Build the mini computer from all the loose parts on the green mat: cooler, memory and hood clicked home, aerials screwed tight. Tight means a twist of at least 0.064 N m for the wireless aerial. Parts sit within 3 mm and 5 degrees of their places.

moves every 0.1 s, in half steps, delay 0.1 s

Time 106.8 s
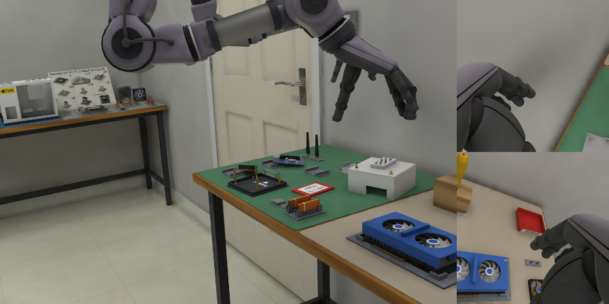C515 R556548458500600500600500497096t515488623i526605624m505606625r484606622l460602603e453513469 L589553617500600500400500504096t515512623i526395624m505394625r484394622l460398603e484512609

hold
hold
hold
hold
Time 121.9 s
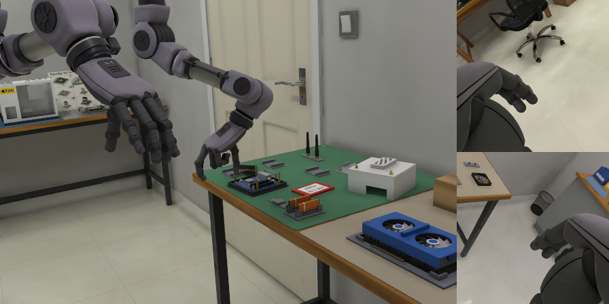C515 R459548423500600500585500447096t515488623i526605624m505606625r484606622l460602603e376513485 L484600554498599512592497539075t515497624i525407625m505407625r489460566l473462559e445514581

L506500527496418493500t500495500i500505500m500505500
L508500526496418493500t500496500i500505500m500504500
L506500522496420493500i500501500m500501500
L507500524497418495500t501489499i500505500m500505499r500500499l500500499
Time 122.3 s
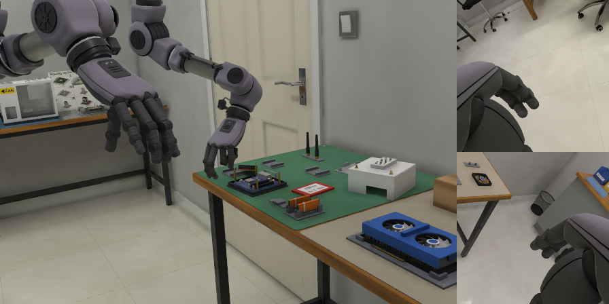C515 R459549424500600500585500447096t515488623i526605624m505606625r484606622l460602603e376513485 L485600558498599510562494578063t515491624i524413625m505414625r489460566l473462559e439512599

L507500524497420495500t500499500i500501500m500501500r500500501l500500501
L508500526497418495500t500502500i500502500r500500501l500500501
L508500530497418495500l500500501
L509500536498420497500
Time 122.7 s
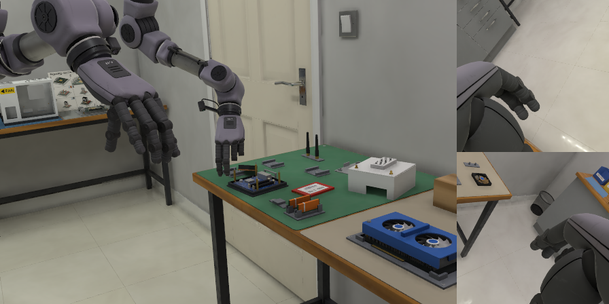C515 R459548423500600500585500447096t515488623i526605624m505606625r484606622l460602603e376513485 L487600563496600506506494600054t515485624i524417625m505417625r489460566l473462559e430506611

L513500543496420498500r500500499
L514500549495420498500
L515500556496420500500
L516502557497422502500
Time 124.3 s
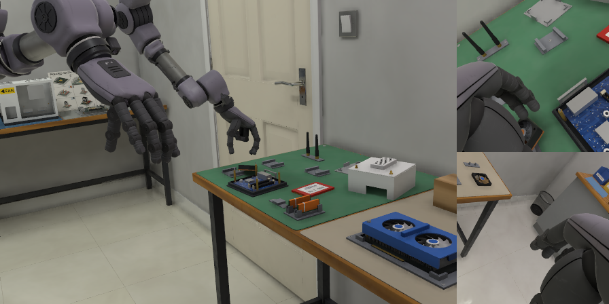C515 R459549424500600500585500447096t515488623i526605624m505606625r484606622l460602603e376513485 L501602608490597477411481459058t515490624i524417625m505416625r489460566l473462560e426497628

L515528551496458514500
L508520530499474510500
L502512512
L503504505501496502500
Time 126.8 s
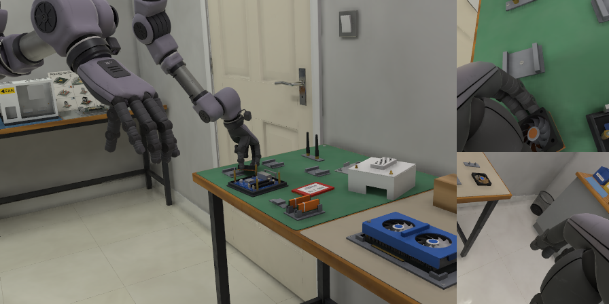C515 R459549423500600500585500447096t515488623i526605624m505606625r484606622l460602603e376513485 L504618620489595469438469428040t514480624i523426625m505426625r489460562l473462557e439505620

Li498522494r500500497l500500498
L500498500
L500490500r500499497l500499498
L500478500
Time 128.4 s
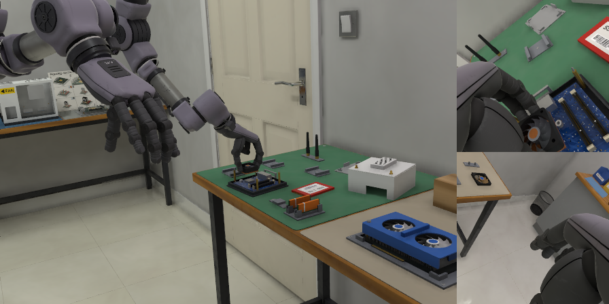C515 R459548423500600500585500447096t515488623i526605624m505606625r484606622l460602603e376513485 L504610589500600500416500445040t515481624i523426625m505426625r488457556l472460551e426508600

L501512502
hold
L500500500
hold
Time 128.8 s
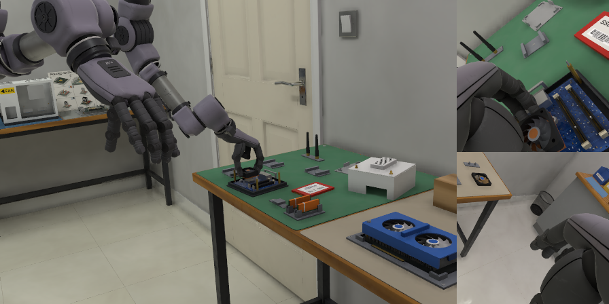C515 R459549424500600500585500447096t515488623i526605624m505606625r484606622l460602603e376513485 L504612588500600500416500445040t515481624i523426625m505426625r488457556l472460551e428509599

hold
L501502502500498500500
L504506502
L504510502501498497500
L503512501501498497500
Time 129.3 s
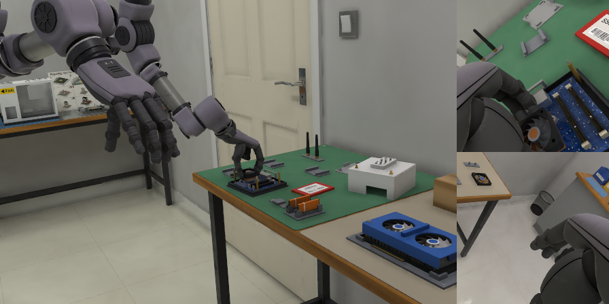C515 R459549423500600500585500447096t515488623i526605624m505606625r484606622l460602603e376513485 L504613589501600500417500444040t515481624i523426625m505426625r488457556l472460551e429510599

L500512500
L502508499
hold
hold
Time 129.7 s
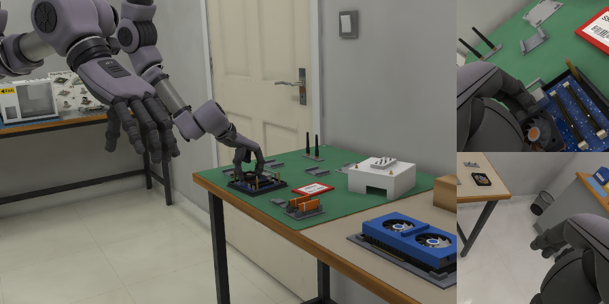C515 R459548423500600500585500447096t515488623i526605624m505606625r484606622l460602603e376513485 L504615589502600500417501444040t515481624i523426625m505426625r488457556l472460551e431510598

hold
L498504501t508446473i498530490m500528488
L498508501t509443469i497532488m500530486
L497514499t509443468
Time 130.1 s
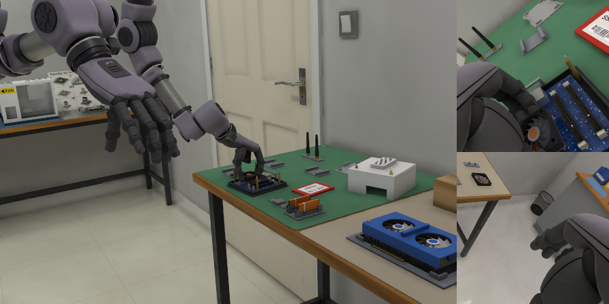C515 R459549423500600500585500447096t515488623i526605624m505606625r484606622l460602603e376513485 L504616589502600500417501444039t515480624i523426625m505426625r488457556l472460551e431510598

L496520500
L493522499
L493524499
hold
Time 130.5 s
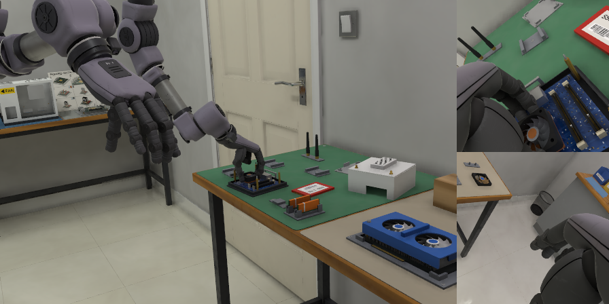C515 R460549424500600500585500447096t515488623i526605624m505606625r484606622l460602603e376513485 L504616589502600500417502444039t515481624i523427625m505427624r488457556l472460551e432510598

L493520499
L493512499
L493504499
L495496498
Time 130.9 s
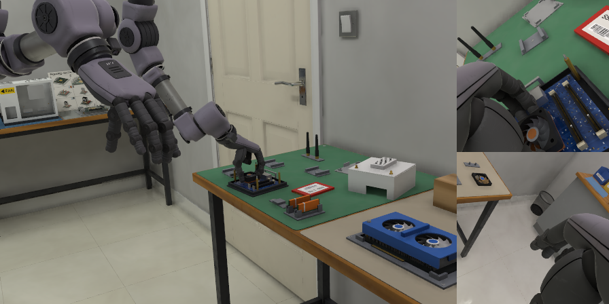C515 R460549424500600500585500447096t515488623i526605624m505606625r484606622l460602603e376513485 L505617589502600500417502444039t515482624i523428625m505428624r488457556l472460551e432511598

L496490498
L500490500498502501500
hold
L500498500500500500500
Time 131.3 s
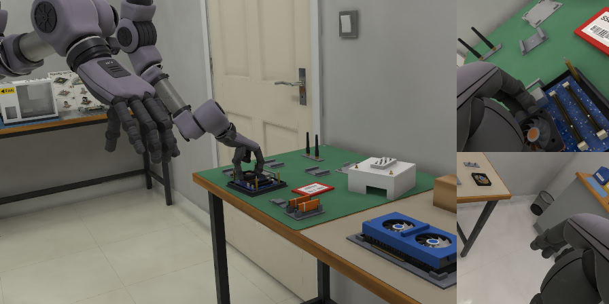C515 R459548423500600500585500447096t515488623i526605624m505606625r484606622l460602603e376513485 L504615589501600499417501444039t515482624i523428625m505428624r488457556l472460551e431510598

hold
hold
L500504500
L500508500t505452480i498524493m500522492
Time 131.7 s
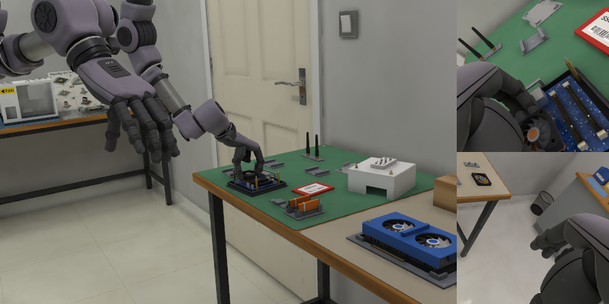C515 R459548423500600500585500447096t515488623i526605624m505606625r484606622l460602603e376513485 L504615589501600500417501444039t515482624i523428625m505428624r488457556l472460551e431510598

L502508499t501482497i499508499m500508498
Lt500501500i500499500m500501500
L500500500m500499500
Lt501500500i500499500
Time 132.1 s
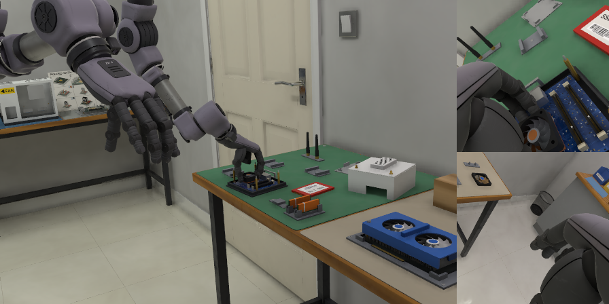C515 R459548424500600500585500447096t515488623i526605624m505606625r484606622l460602603e376513485 L504616589502600500417501444042t514484624i523427625m505427624r488457556l472460551e432510598

L498496501i500499500m500499500
L500488500t500501499i500497500m500498500
L500476500t500505499i501493500m500493500r500501503l500501502
L500468500t500508499i501490500m500489500r500502506l500501504
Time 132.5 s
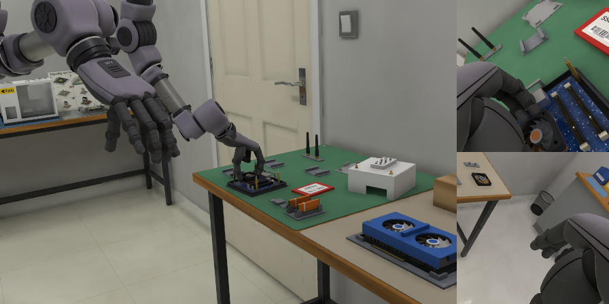C515 R459548424500600500585500447096t515488623i526605624m505606625r484606622l460602603e376513485 L504614589501600499417501444046t515485624i523424625m505424624r488457556l472460551e431510598

L500472500t500505500i501493500m500492500r500503507l500501505
L500480500t500501501i500497500m500497501r500501506l500501505
L500490500t500498501i500501500m500501501r500500504l500501504
Lr500500503l500501503
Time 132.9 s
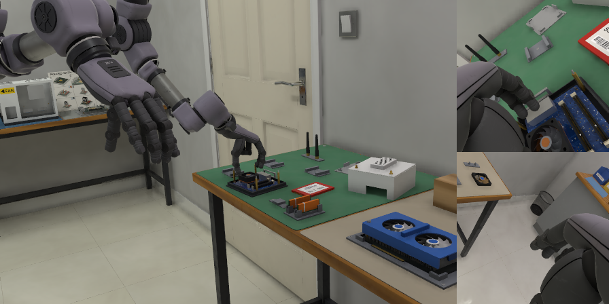C515 R459548423500600500585500447096t515488623i526605624m505606625r484606622l460602603e376513485 L504609589501600499417501444060t515491624i524416625m505416625r489460563l473461557e427509600

L500500500t500498500m500502500l500501502
Lt500499500
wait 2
L502492499t500496500i500504500m500503500
L502482496500502500500t500493500i499507500m500507500
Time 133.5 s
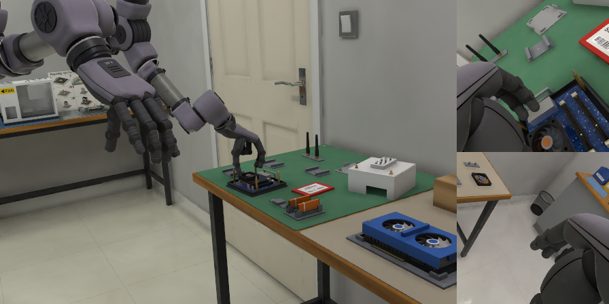C515 R459548423500600500585500447096t515488623i526605624m505606625r484606622l460602603e376513485 L504609589501600500417501444056t515489624i524417625m505418625r489460566l473463559e426508600

L507476484500512500500t500490500i499510500m500510500
L515474471500524500500t500489500i499511500m500511500
L527476450500538500500t500490500i499511500m500511500
L536484434502552499500t500490500i499510500
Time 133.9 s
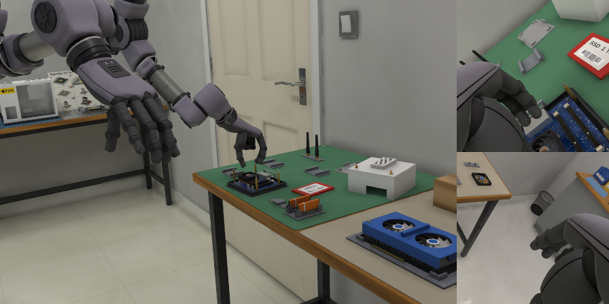C515 R459549424500600500585500447096t515488623i526605624m505606625r484606622l460602603e376513485 L507604584501600499411501455034t515478624i523429625m505429625r489460566l473463559e424508601

L545492417502564499500t500492500i500504500m500505500
L551496407500570500500t500497500i500504500m500504500
L550500410501568502500t500501500i500501500m500501500
L547502416501566502500t501491497i499506499m500506498r500500499l500500499
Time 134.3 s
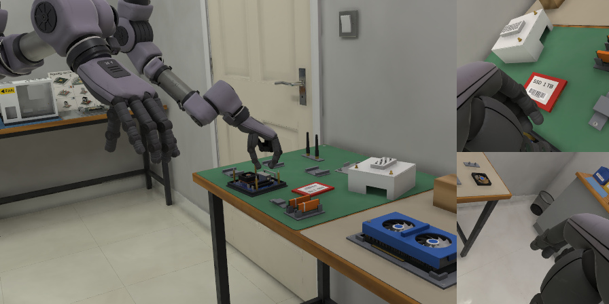C515 R459549424500600500585500447096t515488623i526605624m505606625r484606622l460602603e376513485 L516602566501600500400501500019t515470624i522436625m505436625r489460566l473463559e428510596

L545504417501566502500t500499500i500501500m500501500r500500501l500500501
L544504420500564500500t501493498i500504499m500504499r500500499l500500499
L546506414500566500500t499504502i500498501m500498501r500500501l500500501
L547508413501570502500t500502501
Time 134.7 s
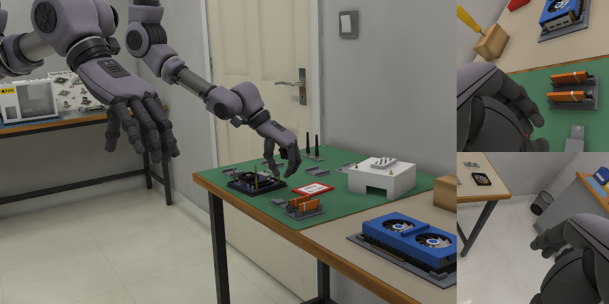C515 R459549424500600500585500447096t515488623i526605624m505606625r484606622l460602603e376513485 L525603550500600500409500541012t515467623i522439625m505439625r489460566l473463559e439513587

L548506411501570502500
L544504420499564503500i500499500
L532504438499550503500
L523502459501536502500
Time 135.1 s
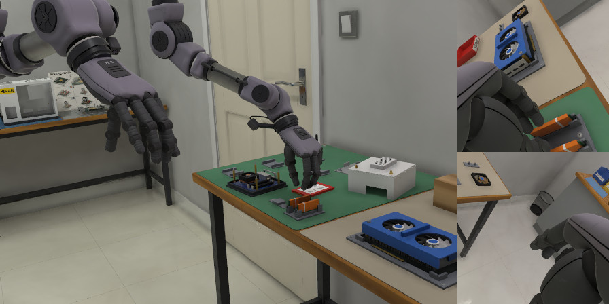C515 R459548423500600500585500447096t515488623i526605624m505606625r484606622l460602603e376513485 L535604530500600500443500582016t515468624i522438626m505438625r489460566l473463560e457515578

L511502475501522502500
L504502491
hold
hold
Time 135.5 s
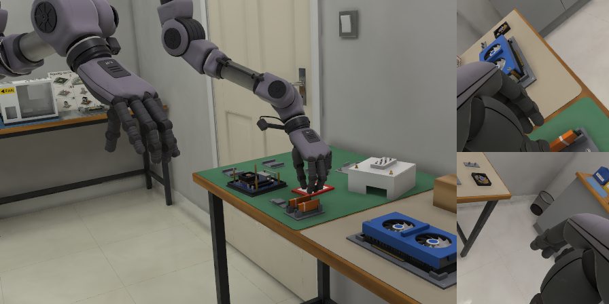C515 R459549423500600500585500447096t515488623i526605624m505606625r484606622l460602603e376513485 L538605526499600501454499589016t515468624i522438625m505438625r489460566l473463560e466513574

hold
L499508503497500499500
L499518503
L499532503
L500540500t500498500i500502500m500502500
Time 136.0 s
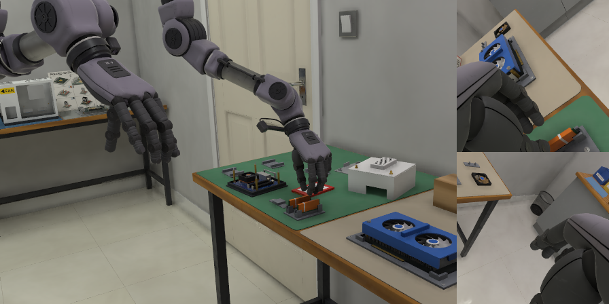C515 R459549424500600500585500447096t515488623i526605624m505606625r484606622l460602603e376513485 L538607526500600500454500589016t515468624i522438625m505438625r489460566l473463560e467513574

L498534501t500495500i499506500m500505500
L498522501m500505500
Lt500495500i499506500m500505500
L502502499499500498500t500496500i499506500m500505500
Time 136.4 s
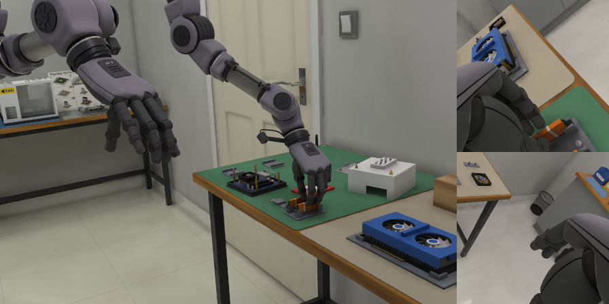C515 R459548423500600500585500447096t515488623i526605624m505606625r484606622l460602603e376513485 L537613526500600500454500589010t515466624i521441626m505441625r489460566l473463560e472512571

Lt500496500i499506500m500505500
Lt499500500i500501499m500506500
Lt501487496i499508497m500505497r500500499l500500499
L499502503t503475489i499513494m500510494r500500497l500500497
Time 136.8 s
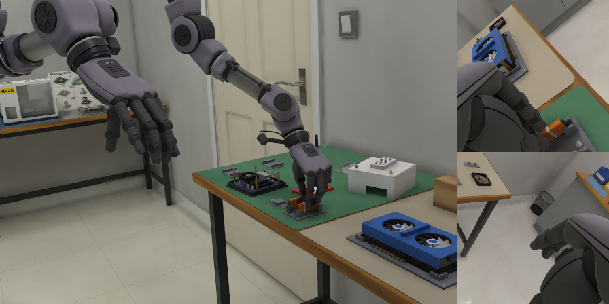C515 R459548423500600500585500447096t515488623i526605624m505606625r484606622l460602603e376513485 L538614526500600499454501589003t515463625i521446627m505446626r489460566l473463560e473512571

Lt505466482i499518492m500514490
Lt504468483r500500497
Lt504468484i498520491m500516491r500500497l500500498
Lr500500497l500500498
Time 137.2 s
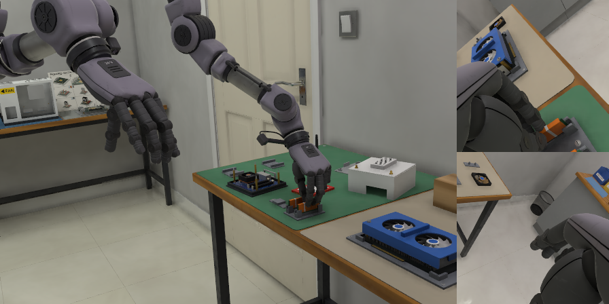C515 R459548423500600500585500447096t515488623i526605624m505606625r484606622l460602603e376513485 L538614526500600499454501589000t515460624i521446626m505446625r489460563l473463557e473512571

L500498500r500500497l500500498
L501490502t505468484r500500497l500500498
L499480503
L494466513r500499498l500499498
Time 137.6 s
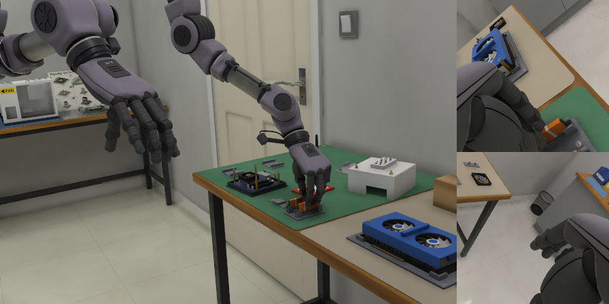C515 R459548423500600500585500447096t515488623i526605624m505606625r484606622l460602603e376513485 L538613526500600499454501589000t515460624i521446626m505446625r489460559l473463555e472512571

L487454526500498500500
L477452548501496502500
L467454567500496500500r500499498l500499498
L455464590500496500500
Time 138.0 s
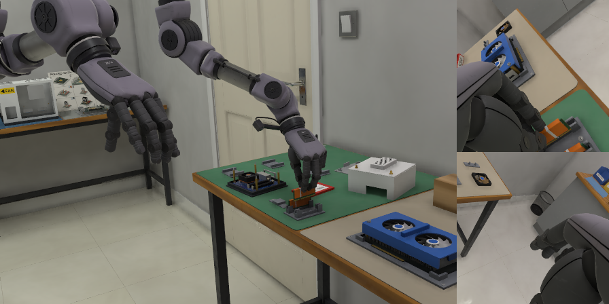C515 R459548423500600500585500447096t515488623i526605624m505606625r484606622l460602603e376513485 L535604531500600499453501588000t515461624i521446626m505446625r488459558l473462553e462514580

L447478606500494500500
L444486612498494501500r500498499l500499499
L444488612498494501500
L444492612500494500500
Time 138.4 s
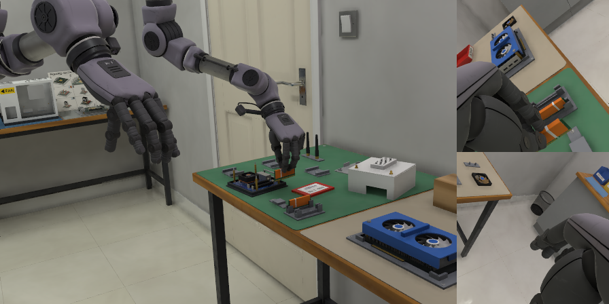C515 R459549423500600500585500447096t515488623i526605624m505606625r484606622l460602603e376513485 L525598553500600499450501586000t515460624i521446626m505446625r488458556l472461551e448513601

L447498608500494500500
L455514590500494500500
L465528573
L477540548500498500500
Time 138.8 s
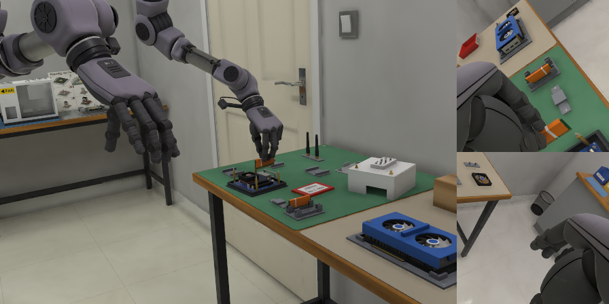C515 R459549424500600500585500447096t515488623i526605624m505606625r484606622l460602603e376513485 L514598575501600499446501584000t515460624i521446626m505446625r488457555l472460551e440504621

L489542525
L496536509
L498526501
hold
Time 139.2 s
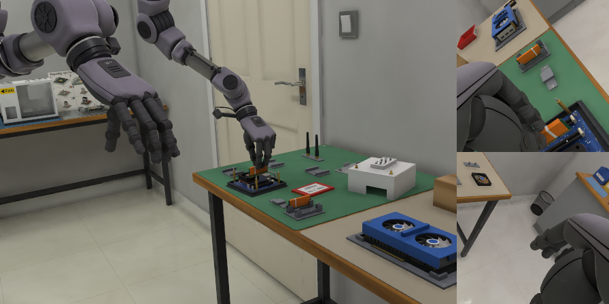C515 R459548423500600500585500447096t515488623i526605624m505606625r484606622l460602603e376513485 L511606582501600499445501583000t515460624i521446626m505446625r488457555l472460551e442504622

L502504499
hold
L500500500
hold
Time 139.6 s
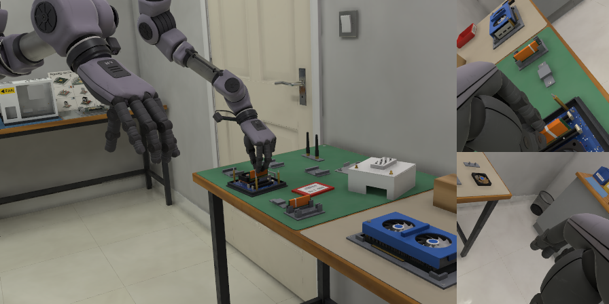C515 R459549424500600500585500447096t515488623i526605624m505606625r484606622l460602603e376513485 L511608582501600499445501584000t515460624i521446626m505446625r488457555l472460551e442505621

L498502501498500501500
L499506498496500500500
L500508500495502498500
L500506500493502499500
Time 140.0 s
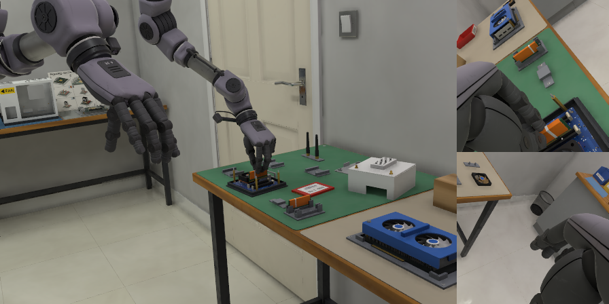C515 R459549424500600500585500447096t515488623i526605624m505606625r484606622l460602603e376513485 L510609582501600497445503584000t515460624i521446626m505446625r488457555l472460551e443505621

hold
hold
Lt506468484
hold
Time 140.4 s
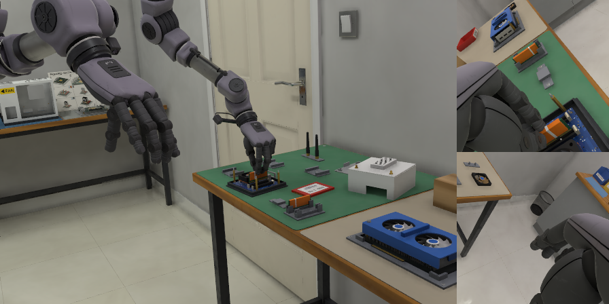C515 R459548423500600500585500447096t515488623i526605624m505606625r484606622l460602603e376513485 L510610582501600494446505584000t515460624i521446626m505446625r488457555l472460551e445504622

hold
L499506498t506465481i498522489m500517490
L499510498499500498500t506464480
L500512500m500518489
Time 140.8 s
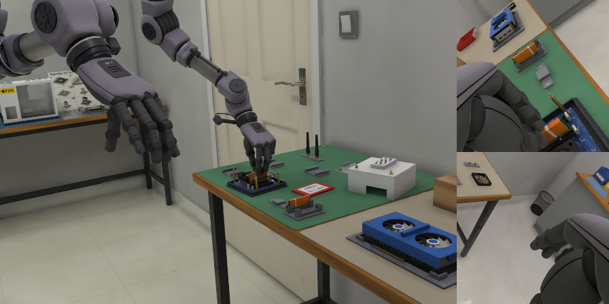C515 R459549424500600500585500447096t515488623i526605624m505606625r484606622l460602603e376513485 L510610581501600494446505584000t515461624i521446626m505447625r488457555l472460551e445505622

L497512502i498523489
L499510503502500499500
hold
hold
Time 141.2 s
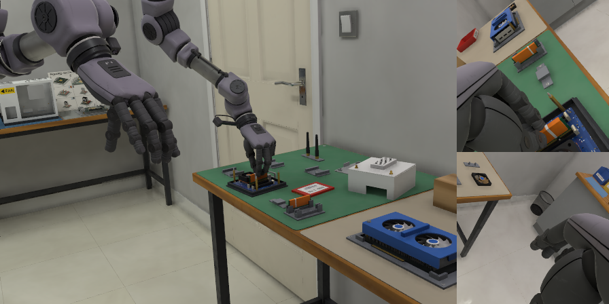C515 R459549423500600500585500447096t515488623i526605624m505606625r484606622l460602603e376513485 L510611581502600494446506584000t516460624i521446626m505447625r488457555l472460551e445505621

hold
L496510505
L497510506500500500500
hold
hold
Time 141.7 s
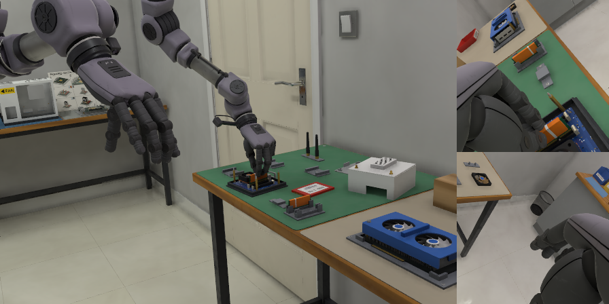C515 R459549423500600500585500447096t515488623i526605624m505606625r484606622l460602603e376513485 L510611581502600494446506584000t516460624i521446626m505447625r488457555l472460551e445505621

L497514506
L494518506
L494522506
L492524507
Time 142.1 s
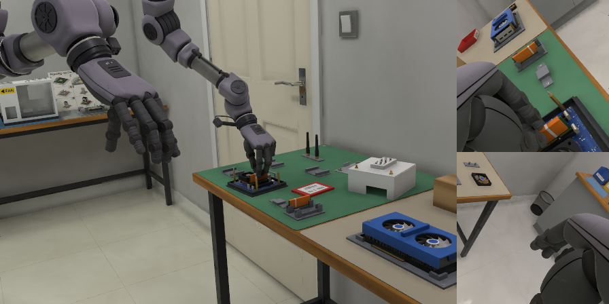C515 R460549424500600500585500447096t515488623i526605624m505606625r484606622l460602603e376513485 L511611581502600494446507584000t516460624i521446626m505446625r488457555l472460551e446505621

L492524507
hold
L489518509
L491514508
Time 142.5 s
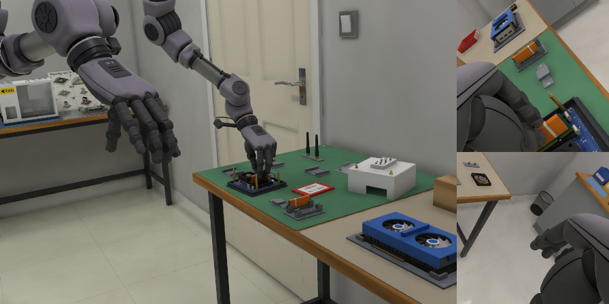C515 R460549423500600500585500447096t515488623i526605624m505606625r484606622l460602603e376513485 L511612581503600493446507584000t516457622i521443627m505444626r488457555l472460551e446505620

L492510509
L493508508
hold
hold
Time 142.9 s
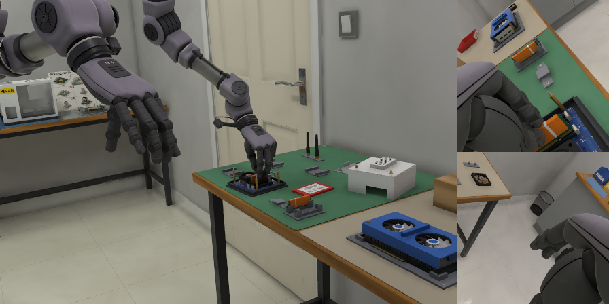C515 R460548423500600500585500447096t515488623i526605624m505606625r484606622l460602603e376513485 L511612581503600494446507584000t516457622i521443627m505444626r488457555l472460551e446505621

hold
L491508508t508456468i497533482m500527482r500501501
L490508510t509453463i497535479m500530479
Lt509453462i497536479
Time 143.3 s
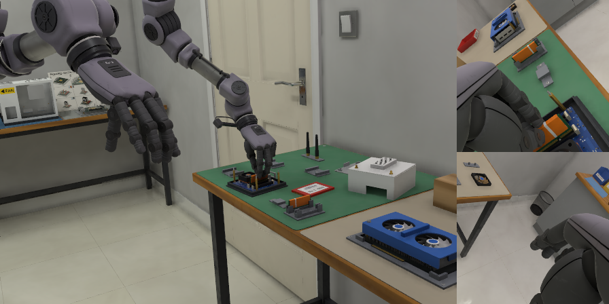C515 R460548423500600500585500447096t515488623i526605624m505606625r484606622l460602603e376513485 L511612581503600494446507584000t515456622i521443627m505444626r488457556l472460551e446505621

L492510509
L492512509
L492516509
L490522510
